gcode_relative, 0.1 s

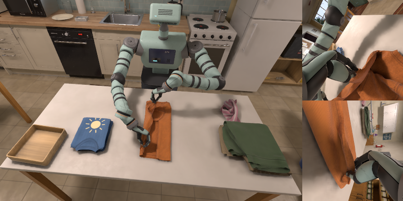R 736 -66 863, 56 6 -83, -3 100 6, 0, tips 15 38 102, 18 50 106, 4 44 103. L 456 -18 924, 14 -5 -99, -3 100 -6, 0, tips 9 -42 101, 18 -44 105, 1 -45 105. Base. Camera 1162 -9 1610, -72 -4 -70, -8 100 2

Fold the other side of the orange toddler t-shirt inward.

T1 G91 G1 X-0.1 Y1.2 Z-1.9 A-0.5 B0.2 C-0.3 S0.0
T2 G91 G1 X-0.7 Y6.0 Z-3.9 A-0.8 B0.0 C-0.4 S0.4
